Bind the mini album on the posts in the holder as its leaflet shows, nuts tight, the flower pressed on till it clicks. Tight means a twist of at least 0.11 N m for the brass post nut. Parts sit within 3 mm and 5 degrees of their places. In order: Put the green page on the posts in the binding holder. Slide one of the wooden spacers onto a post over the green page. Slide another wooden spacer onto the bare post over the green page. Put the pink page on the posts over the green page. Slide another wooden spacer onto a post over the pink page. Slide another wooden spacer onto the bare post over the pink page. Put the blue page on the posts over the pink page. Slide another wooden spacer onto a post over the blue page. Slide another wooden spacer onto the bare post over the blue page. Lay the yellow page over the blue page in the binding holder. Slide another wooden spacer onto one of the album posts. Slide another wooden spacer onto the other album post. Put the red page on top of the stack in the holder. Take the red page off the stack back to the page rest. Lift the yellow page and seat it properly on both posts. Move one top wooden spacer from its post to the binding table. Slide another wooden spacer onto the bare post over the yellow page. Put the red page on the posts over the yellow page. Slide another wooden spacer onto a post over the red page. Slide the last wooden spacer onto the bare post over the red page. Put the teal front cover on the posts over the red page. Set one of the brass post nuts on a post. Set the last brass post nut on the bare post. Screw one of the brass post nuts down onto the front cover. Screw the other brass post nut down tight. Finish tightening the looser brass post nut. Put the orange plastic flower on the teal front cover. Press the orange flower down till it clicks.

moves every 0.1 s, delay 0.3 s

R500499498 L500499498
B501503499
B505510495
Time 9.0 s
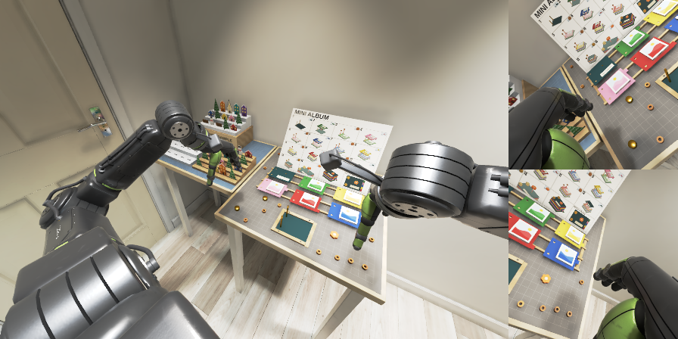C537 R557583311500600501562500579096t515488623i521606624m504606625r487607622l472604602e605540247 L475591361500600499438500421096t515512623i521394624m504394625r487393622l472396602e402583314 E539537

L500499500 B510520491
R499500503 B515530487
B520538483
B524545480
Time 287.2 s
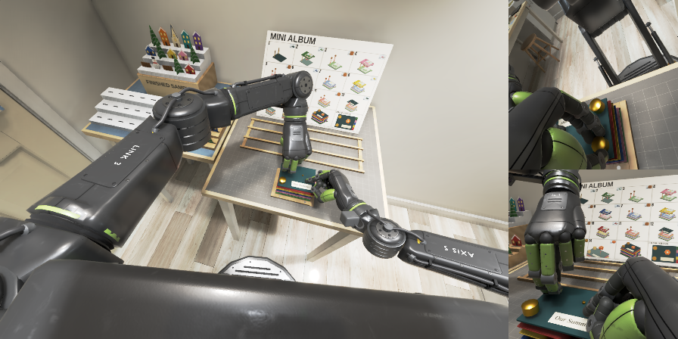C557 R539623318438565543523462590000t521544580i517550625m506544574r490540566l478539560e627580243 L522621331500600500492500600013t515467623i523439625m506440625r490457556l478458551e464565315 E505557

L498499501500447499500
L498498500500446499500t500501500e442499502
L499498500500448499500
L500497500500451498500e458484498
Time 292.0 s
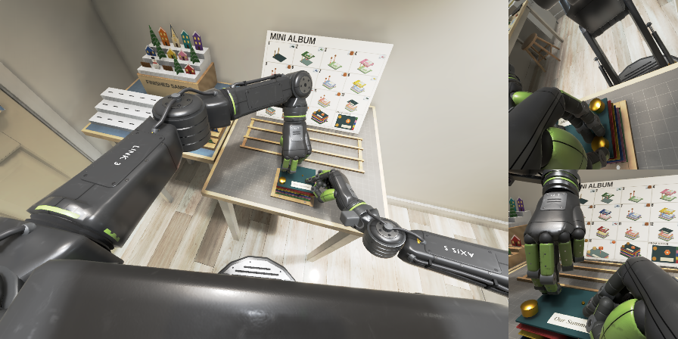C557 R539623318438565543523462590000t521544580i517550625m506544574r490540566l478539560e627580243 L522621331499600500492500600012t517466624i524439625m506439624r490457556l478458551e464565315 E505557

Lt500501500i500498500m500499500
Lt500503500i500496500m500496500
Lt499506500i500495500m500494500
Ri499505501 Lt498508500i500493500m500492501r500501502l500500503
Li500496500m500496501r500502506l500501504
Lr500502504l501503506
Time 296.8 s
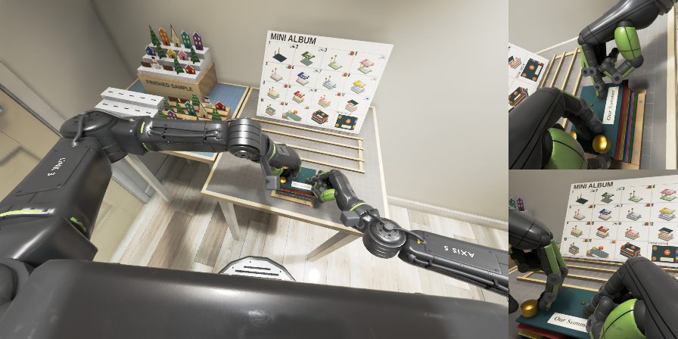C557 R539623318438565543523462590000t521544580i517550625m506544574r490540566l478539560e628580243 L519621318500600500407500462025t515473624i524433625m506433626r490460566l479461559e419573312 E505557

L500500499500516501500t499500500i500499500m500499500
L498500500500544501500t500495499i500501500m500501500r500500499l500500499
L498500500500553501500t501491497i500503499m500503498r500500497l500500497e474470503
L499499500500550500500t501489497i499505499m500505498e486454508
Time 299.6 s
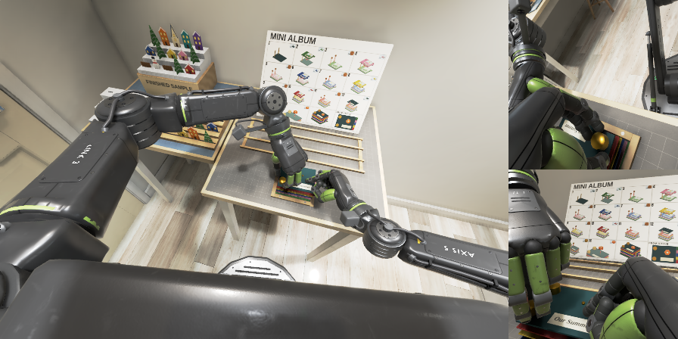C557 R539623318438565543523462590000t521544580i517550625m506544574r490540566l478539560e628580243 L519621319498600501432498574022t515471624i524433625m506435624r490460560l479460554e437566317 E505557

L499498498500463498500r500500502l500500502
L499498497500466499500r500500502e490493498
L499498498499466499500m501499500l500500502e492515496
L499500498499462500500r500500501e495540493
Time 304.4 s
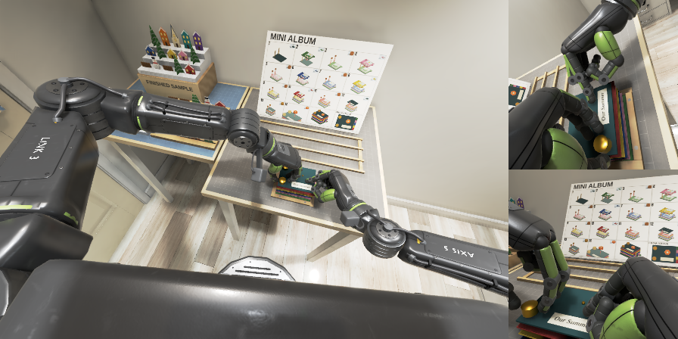C557 R539623318438565543523462590000t521544580i517550625m506544574r490540566l478539560e628580243 L519621318499600500402499480025t515473624i524433625m506434625r490460566l478461559e420557315 E505557

L499498500501453500500i500504500
L500499500501491500500i500500499m500500499
Ri499503500 L500500500500532500500t501494498i500501499m499501499r500500499l501500499
L498500501500547501500t502489497i499503499m499503498r500500497l501500497e472476500
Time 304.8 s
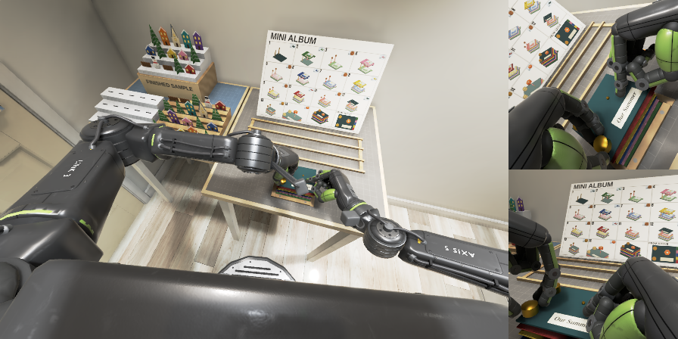C557 R539623318438565543523462590000t521544580i517550625m506544574r490540566l478539560e628580243 L519620318500600500438500421018t515470625i524437625m507438625r490460566l478461559e425576312 E505557

L498500501500546500500
L500499501500543500500i499504499m500503499r500500497l501500497e490470504
L501499501500539500500i500505499r500500497e500465507
L500499502500536499500l500500498
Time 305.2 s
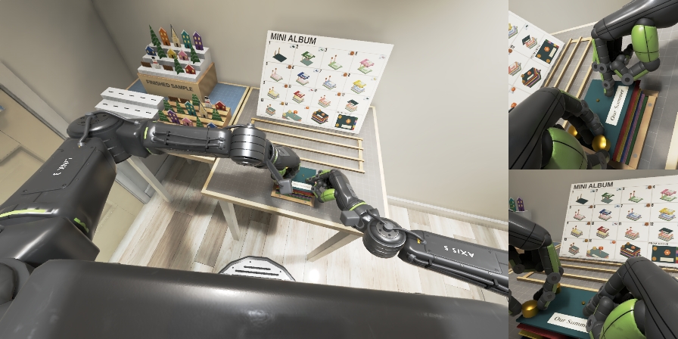C557 R539623318438565544523462590000t521544580i517550625m506544574r490540566l478539560e628580243 L519621318499600500412499452014t516468624i523437625m506440624r490460564l479461557e422574312 E505557

L500499502500536499500t499491497r500500497l500500498
L500499501500539500500m500503499l500500498
L500499501500541500500i499506498r500499497l500499498
L500499500500546500500
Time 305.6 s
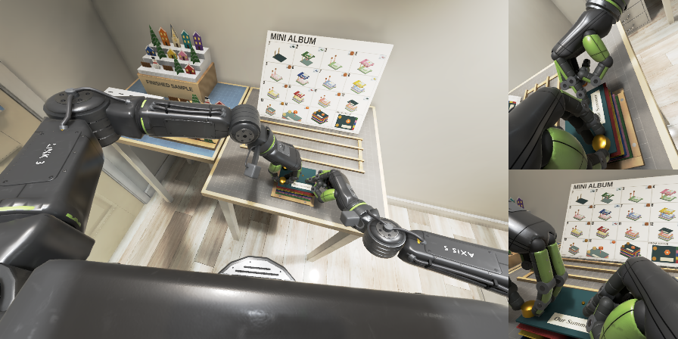C557 R539623318438565543523462590000t521544580i517550625m506544574r490540566l478539560e628580243 L519621318499600500400499508014t517467624i524437625m506440624r490460560l479461555e420562314 E505557

L500499500500551500500e542505506
L500500499499555500500t499493498r500499499l500499499
Ri499504501 L500499499499556500500
L499499499499555500500e554494499
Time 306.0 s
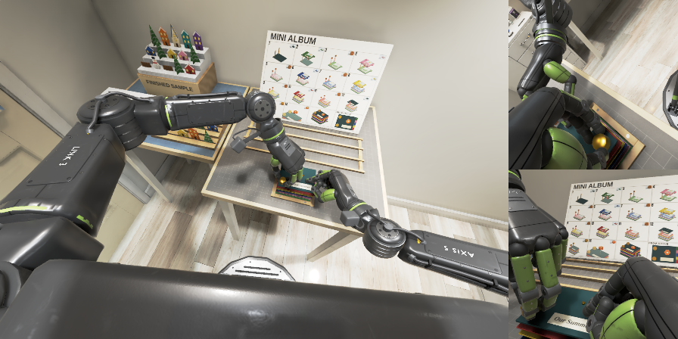C557 R539623318438565543523462590000t521544580i517550625m506544574r490540566l478539560e628580243 L519621318499600501420499559013t516466623i524437625m506440624r490459558l479460552e430567316 E505557

L499499499500555500500r500499499l500499499
Ri499503500 L499499499500555500500t500497499i499503499m500502499
L499499499500553501500t501500500i500499500m500499500r500501500l500501500e540489491
L499499499501522501500t501502500i500497500m500498500r500501501l500501501
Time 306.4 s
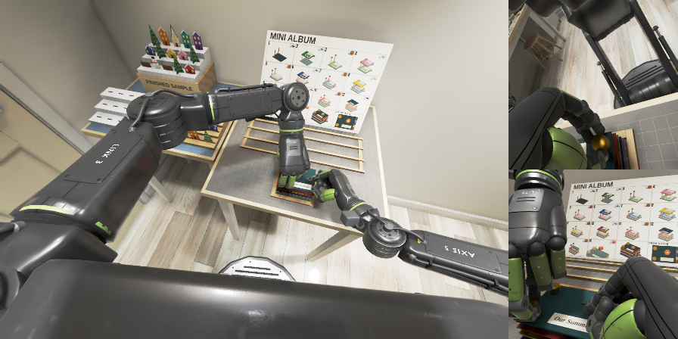C557 R539623318438565543523462590000t521544580i517551625m506544574r490540566l478539560e627580243 L519620318501600500500500600013t515466623i524437625m506439624r490459557l478459552e451566317 E505557

Ri500502500 L499499500500477500500t500502500i500497500m500497500
L498500500500452499500t500502500i500498500
L498499500500445500500i501500500e456507507
L499499500499444500500i500501500
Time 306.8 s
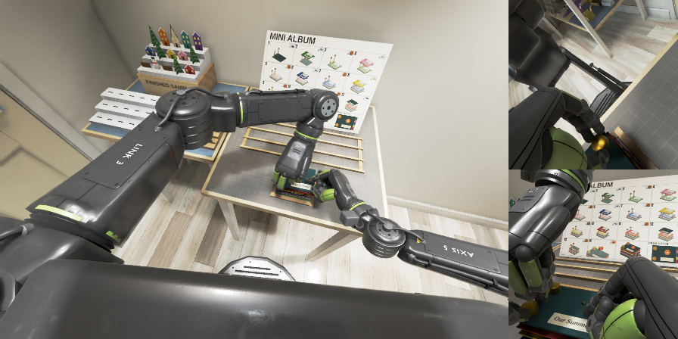C557 R538623318438565543523462590000t521544580i517550625m506544574r490540566l478539560e627580243 L519621318500600501551500586016t516468624i524436625m506438624r490459557l478459551e465563315 E505557

Ri499503500 L500498500499445499500m500501500e449503502
L500498500500445499500
Ri499504500 L499498499500444499500
L499498499500449498500e458492495
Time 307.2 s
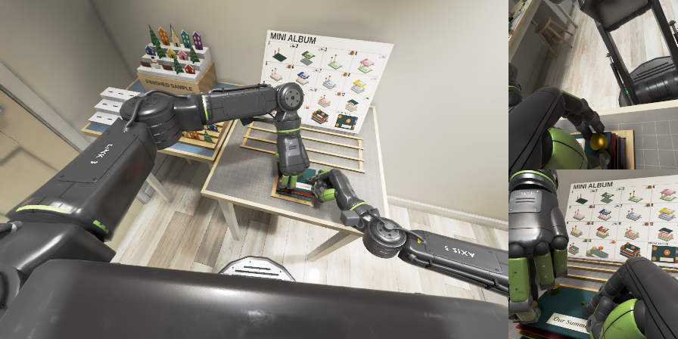C557 R539623318438565544523462590000t521544580i517549625m506544574r490540566l478539560e627580243 L519621318499600501466499594020t516470624i525434625m506435624r490459557l478459552e448566317 E505557

L500497500500456498500e468482496
L500497500500459498500
L500498499500462498500i500502500
L499499497499465499500e490494498
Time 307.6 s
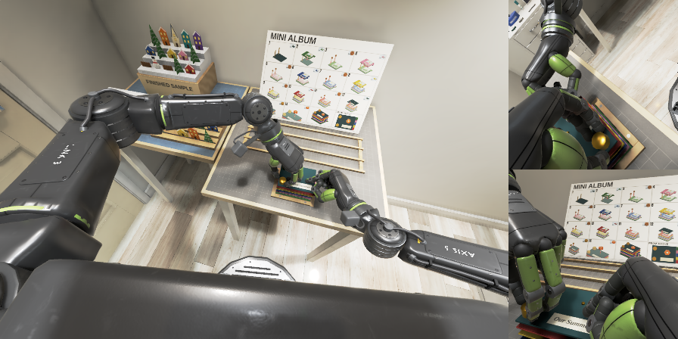C557 R539623318438565543523462590000t521544580i517550625m506544574r490540566l478539560e628580243 L519621319498600501410498543020t516470624i524434625m506436624r490459557l478459552e428565316 E505557

Ri499504501 L499499497499466499500t500501500i500500499m500499500r500500501l501500501e492516496
L499499498500462499500i500499500r500500502e497539493
L499499500500455500500m500499500e507555490
Ri499505501 L499499500500449500500t499497501i499502501m500503501r500501508l501502507
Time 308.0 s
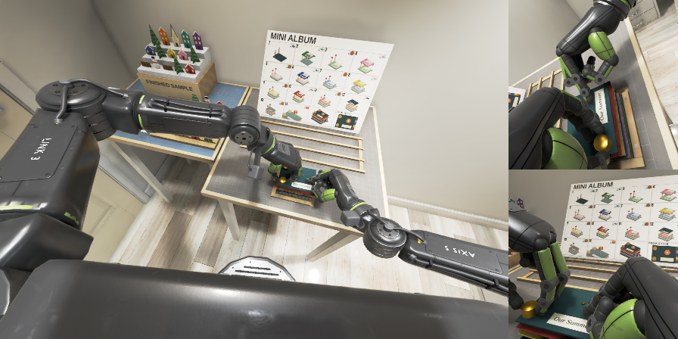C557 R539623318438565543523462590000t521544580i517550625m506544574r490540566l478539560e628579243 L519621318499600500401499488019t516470624i524436625m506436624r490459557l478459552e420558315 E505557

L499499500501446500500i499504501
L500499500501470500500t500499500i500504500l500501505
L500499500500514500500t501497499i500500499m500500499r500499501l500500501
L499500500500543501500i500501500m500501500
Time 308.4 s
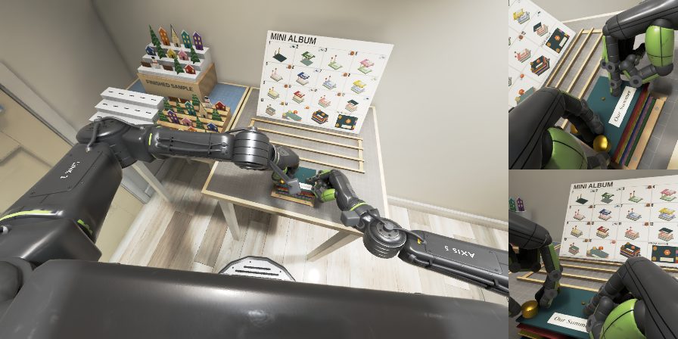C557 R539623318438565543523462590000t521544580i517551625m506544574r490540566l478539560e628580243 L519621318500600499432500427019t515470624i524436625m506437625r491460563l479461557e423577312 E505557

L498500500500550501500t501495500e476476501
L499499500500548500500t500496499i500501500m500501500e487463506
Ri499504501 L500499501500542499500t500493498i499504498m500502498r499500498l500500499e495458508
L500499502500538499500t500492497i499506498m500503498r499500497l500500497e502471506
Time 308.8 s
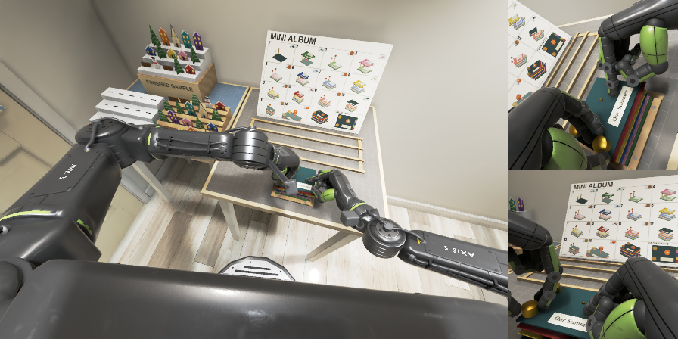C557 R539623318438565543523462590000t521544580i517551625m506544574r490540566l478539560e628580243 L519621318499600500416499446017t515470624i524437626m506439625r491459566l479461559e423577311 E505557

Ri499503500 L500498502500537499500t500491497m500503499l501500497
L500498501500538499500i499507498r500500497e515502504
Ri499502500 L500498500500540499500t500491498i499508498r500500497l501499498
Ri499502500 L500499500500544500500m500503499l500500498
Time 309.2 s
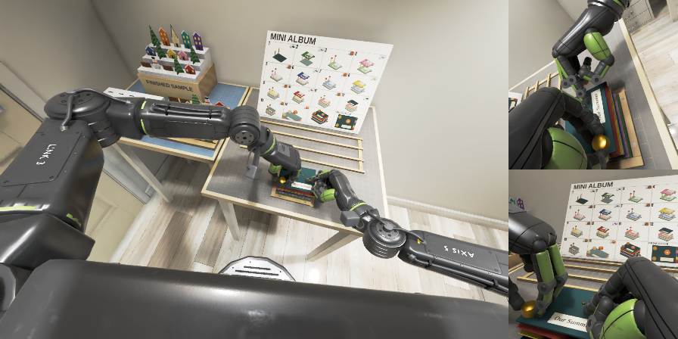C557 R539623318438565543523462590000t521544580i517551626m506544574r490540566l478539560e628580243 L519621318499600501400499505014t516467624i524437625m506440624r490460563l479461557e420563314 E505557

L500499500499550500500r500499497l500500498e541507506
L500499499499555500500i498509497l500500498
L500499499500556500500t499493498i498508497r500499497l500499498
L499499498500555500500t499494498i499507498m500502499l500499498e555495500
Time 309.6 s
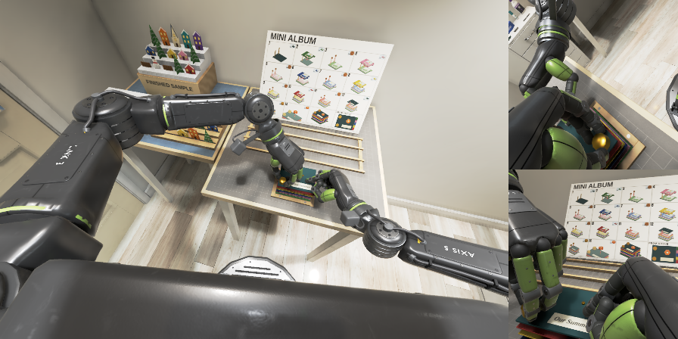C557 R539623318438565543523462590000t521544580i517550625m506544574r490540566l478539560e628580243 L519621319500600501423499564013t516466624i524436626m506440624r490460560l479460555e429566316 E505557

L499499498500555501500
L499498499500555501500t500497499i499503499m500501499
L498498499500555501500t501500500i500499500m500501500r500500501l500501501e541490491
L498498499500542500500t501502500i500497500m500498500
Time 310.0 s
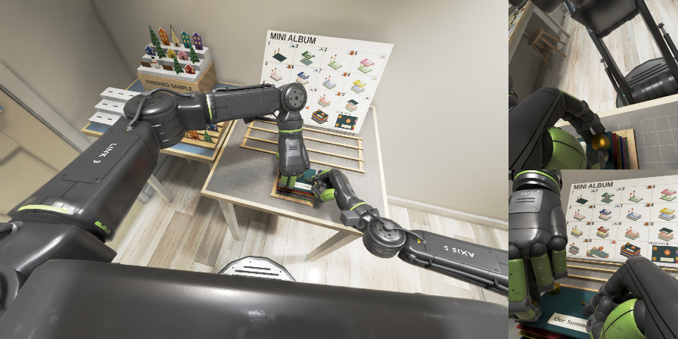C557 R539623318438565543523462590000t521544580i517550625m506544574r490540566l478539560e627580243 L519621318501600500496500600013t515466624i524437625m506440624r490459557l478460552e450566317 E505557

Ri499503500 L498499500500520501500t501503500i500495500m500496500l500500501
Lt501503500i500496500
L499499499i500499500
hold
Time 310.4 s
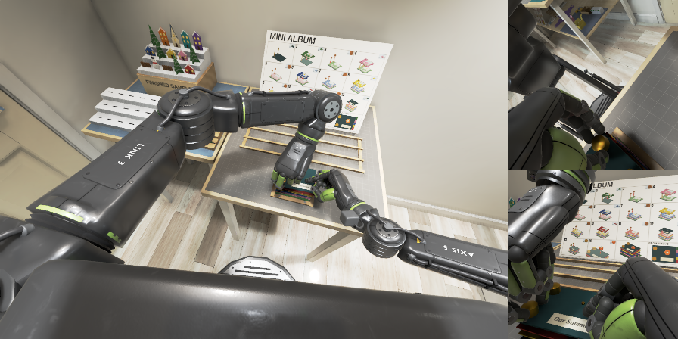C557 R539623318438565543523462590000t521544580i517550625m506544574r490540566l478539560e627580243 L519621318500600500561500580017t515468624i524435625m506438625r490459558l478460553e467562315 E505557

Ri499504500 L501499498501487499500
L501499498501465499500t500502500m500499500r500500502l500500502e479506505
L499500500500450499500m500498500r500500504
L499499501499446499500t499502500m501498501l501502503e457508507
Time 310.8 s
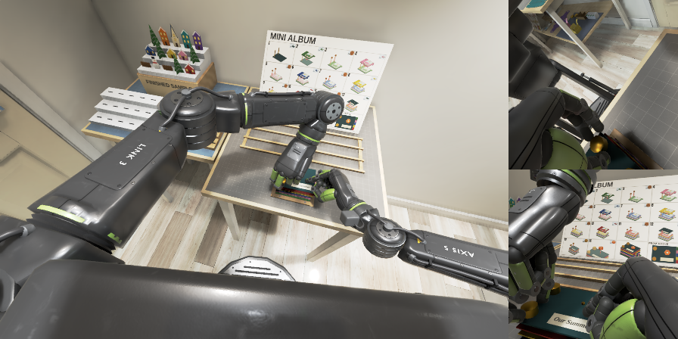C557 R539623318438565543523462590000t521544580i517550625m506544574r490540566l478539560e627580243 L519621318499600500562501579022t516471624i524433625m506436625r490459558l478460553e468562314 E505557

L499499500499445499500r500500503l501502503
Ri499504501 L499498500500445500500l501501503e449502503
L499498500500445499500r500500502
L499499500500445499500r500500502
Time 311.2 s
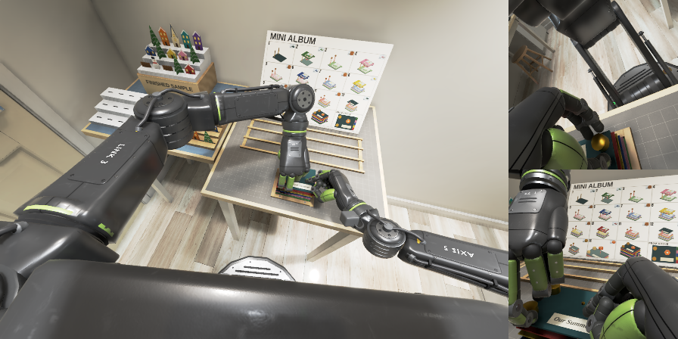C557 R539623318438565543523462590000t521544580i517550625m506544574r490540566l478539560e627580243 L519621318500600501490499600024t515473624i524433625m506433625r490459562l478461556e455565317 E505557

Ri499505501 L498499499499449498500l500500501e455492495
L499498499500456498500r500501501e468479497
L499498500500460499500r500501501l500499501
L499498499500463499500r500501501
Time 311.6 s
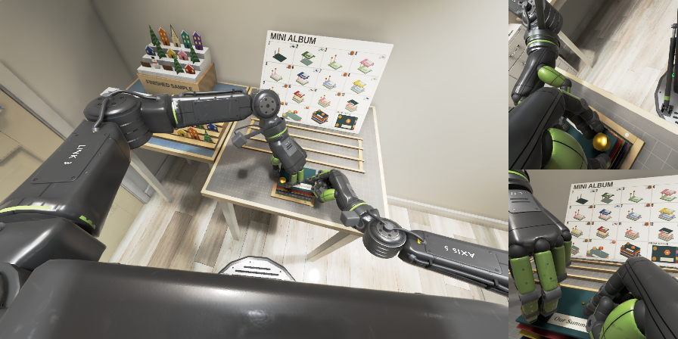C557 R539623318438565543523462590000t521544580i517551625m506544574r490540566l478539560e628580243 L519621318499600500420499560025t515473624i524433625m507433626r490459564l479461558e433566316 E505557

L499498498500466499500e490488498
L499499498500468499500e492508497
Ri499503500 L499500498499465500500e494532495
L499500499500459500500e501551492
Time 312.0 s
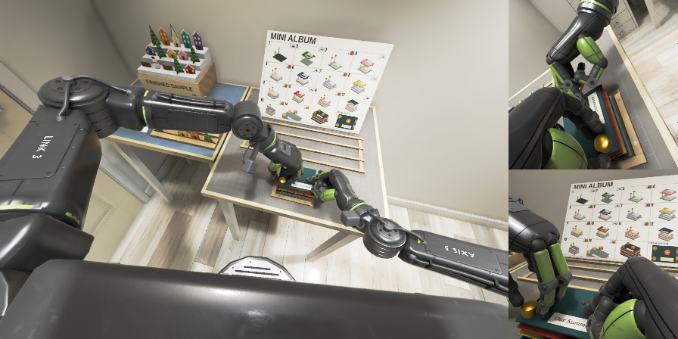C557 R539623318438565543523462590000t521544580i517551625m506544574r490540566l478539560e628580243 L519621319499600501400499505025t515473624i524433625m507433626r490460566l479461559e422557315 E505557

L499499501501453500500t500496500i500505500m500506500e512550493
L499499500500448500500
L499498499500454500500i500505500
L500498500501491500500t501499500i499501500m500501500
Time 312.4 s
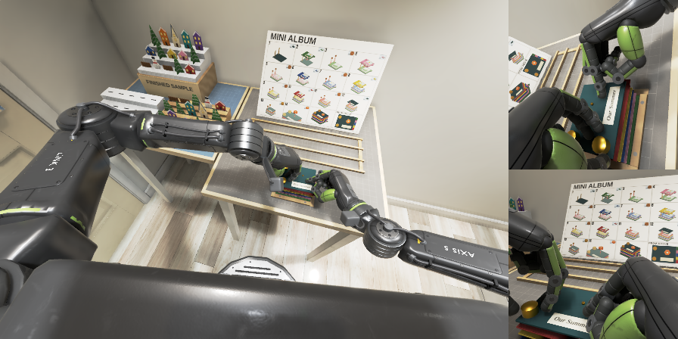C557 R539623318438565543523462590000t521544580i517550625m506544574r490540566l478539560e628580243 L519621318499600500409499458025t515473624i524433625m507433626r490460566l479461559e420569313 E505557

L500500500501532501500t501495499i499502499m499502499r500500499l500500499
L498501501501547501500t501490497i499503498m499503497r500500497l501500497e472477500
L498500501500546500500t500490497m500504498
L499499501500543500500t500490497i500505499m500504499r500500497l501499497e489470504
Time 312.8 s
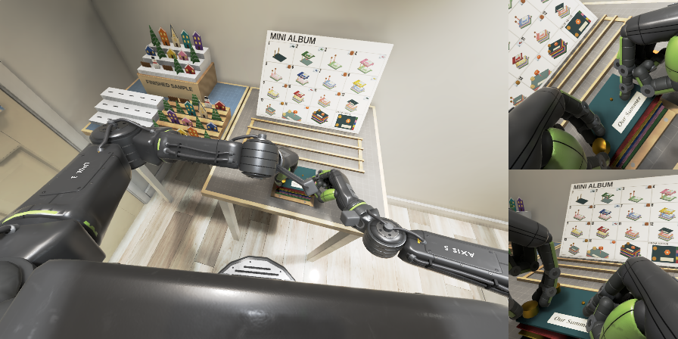C557 R539623318438565543523462590000t521544580i517550625m506544574r490540566l478539560e627580243 L519621318500600500435500424018t515471624i524438625m507439626r490460566l479461559e428579312 E505557

L500499502500540499500t499491498r500500497e498468506
L500499502500537499500r500500497l500500498e506476506
Ri499504500 L500499502500537500500r500500497l500500498
L500499502500539500500r500500497l500500498
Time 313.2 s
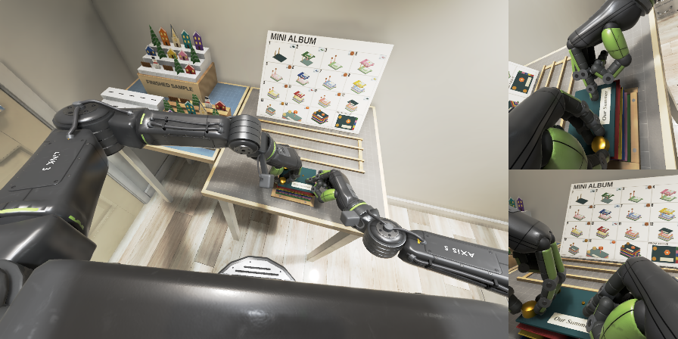C557 R539623318438565544523462590000t521544580i517550625m506544574r490540566l478539560e628580243 L519621318499600500403499474014t517468624i524439625m506440624r490460563l479460556e420568313 E505557

L500499501499541499500
L500500501499546500500i498506498r500499498l500499498
L500500500500552500500
L501500500500555500500e551500504
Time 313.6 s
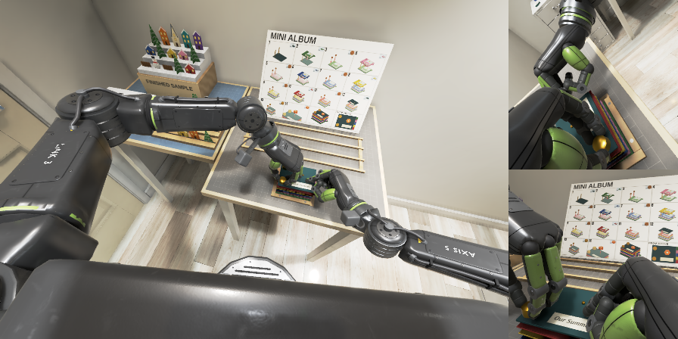C557 R539623318438565543523462590000t521544580i517551625m506544574r490540566l478539560e628580243 L519620318499600501405499531013t517468624i524439625m506441625r490460559l479460554e424563315 E505557

L500500500500556500500r499499499l500499499
L500499499500555500500
L500499499499555500500t499494498m500503499e552492495
L500499499500556500500t500497499i500503499m500501499
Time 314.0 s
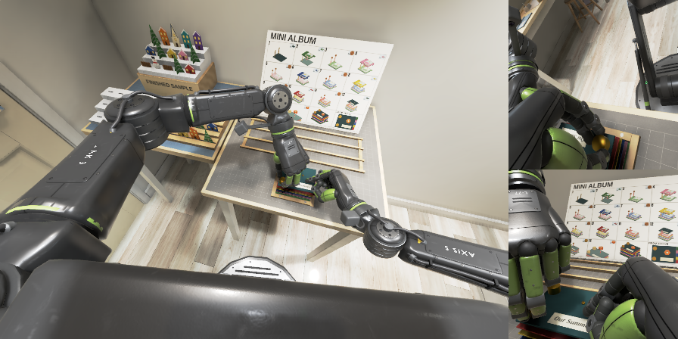C557 R539623318438565543523462590000t521544580i517550625m506544574r490540566l478539560e628580243 L519621318500600501461499592013t517467624i524438625m506441625r490459557l478459552e441567317 E505557

L499499499500553500500t500501500i500499500m500499500r501501501l500501500
L499499500500518501500t500503500i500497500m500498500
L500499500500474501500t500504500i500496500m500496500e486502503
L499500500499451500500m500497500
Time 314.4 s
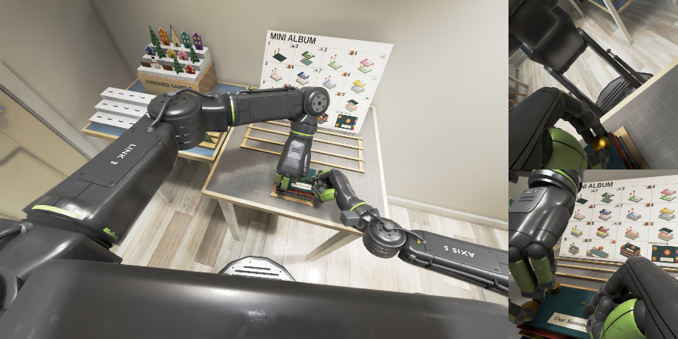C557 R539623318438565543523462590000t521544580i517550625m506544574r490540566l478539560e627580243 L519621318501600501542499591014t517468624i524438625m506440625r490459556l478458551e461564316 E505557

L498499500499446499500t500501500e456507507
L499498500500445499500m500498500r500500501l501500501
L500498500500445499500t499501500m500498500r500500504l501502503
L499499499499446499500m500498500r500501504l501501505e448501498
